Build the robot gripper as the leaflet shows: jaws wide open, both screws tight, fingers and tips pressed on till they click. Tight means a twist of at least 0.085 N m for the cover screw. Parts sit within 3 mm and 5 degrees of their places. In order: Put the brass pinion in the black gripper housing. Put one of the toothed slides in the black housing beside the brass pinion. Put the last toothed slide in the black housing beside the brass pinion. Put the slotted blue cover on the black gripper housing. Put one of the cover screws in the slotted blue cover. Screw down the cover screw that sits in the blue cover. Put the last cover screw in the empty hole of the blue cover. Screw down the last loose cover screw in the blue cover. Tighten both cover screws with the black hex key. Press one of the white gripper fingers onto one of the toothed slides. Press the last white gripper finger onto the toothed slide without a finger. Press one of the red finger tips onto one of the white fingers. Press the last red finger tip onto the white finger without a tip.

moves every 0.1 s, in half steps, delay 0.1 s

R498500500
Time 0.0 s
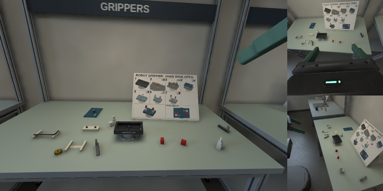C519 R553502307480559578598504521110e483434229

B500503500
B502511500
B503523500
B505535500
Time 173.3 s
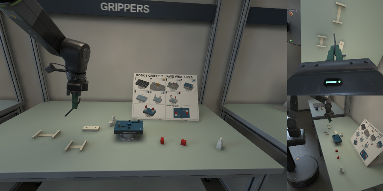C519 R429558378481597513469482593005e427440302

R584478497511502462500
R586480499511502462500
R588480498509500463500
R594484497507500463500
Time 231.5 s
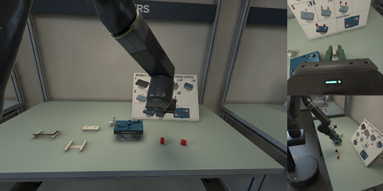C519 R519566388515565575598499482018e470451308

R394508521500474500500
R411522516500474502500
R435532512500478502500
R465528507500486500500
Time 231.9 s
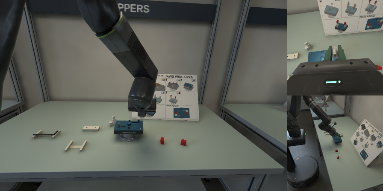C519 R498569393500565576600500500018e465450310

R488516501
R497506497
R499502496
R500500498
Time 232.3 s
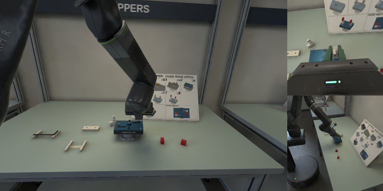C519 R495573393497565576600499504018e466452313

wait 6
R500498498
R501500498
R501500496
R499500496
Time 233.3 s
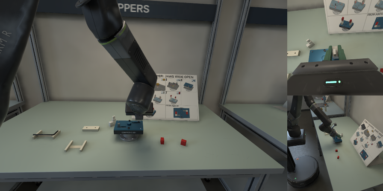C519 R496573393497565576600499504018e467453314

R498502499
R498508499
R498508499
R498508499
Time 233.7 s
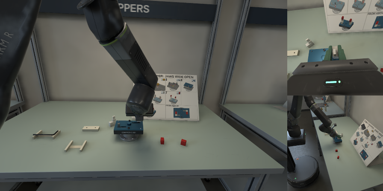C519 R496575393497565576600499504018e467453314

R498508499
R500510498
R500510498
R500508498
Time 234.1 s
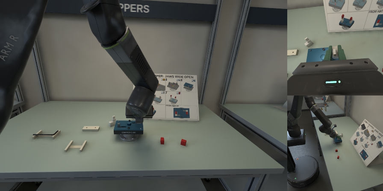C519 R496577393497565576600500504018e469454315

R498508499500500500500
R498508499
R500508498
R500510498
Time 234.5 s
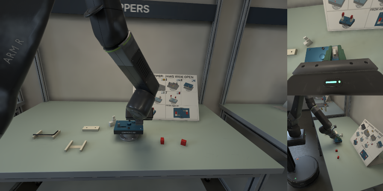C519 R496579393497565576600500504018e470456316

R500512498
R500500498500500500500
hold
R498500500498500499500
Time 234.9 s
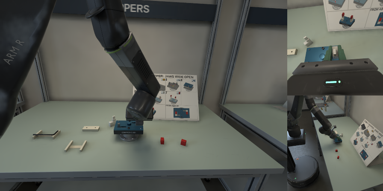C519 R496579393496564577600500504018e471456316

hold
hold
hold
R500500498500502500514
R500500498500502500512
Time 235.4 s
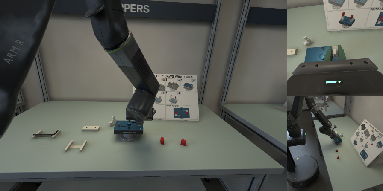C519 R496579393497565576600500504018e470456317

hold
hold
R498494499
R497480497
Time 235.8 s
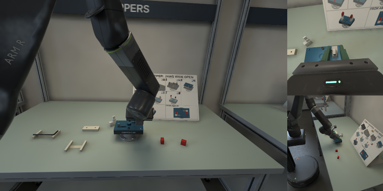C519 R496579393497565576600500504030e470456317

R497464495500500498508
R498450490
R497446488500500500514
R499458490
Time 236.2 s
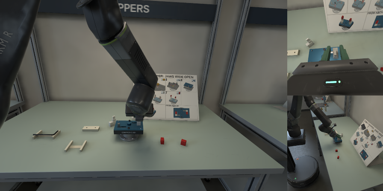C519 R496573392497565576600500504033e466452312

R499476494
R500488498
R500494498
hold
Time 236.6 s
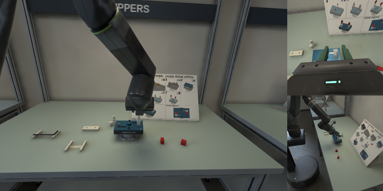C519 R496566391497565576600500504044e463449308

hold
R498498499
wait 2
R496488499502506500500
R492478500502512500500
R475474506502522500500
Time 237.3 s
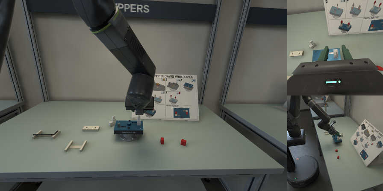C519 R496565391499565576600500502044e462448308

R456474513502532500504
R438482518500536502500
R430492518501534504500
R446498514500524502500
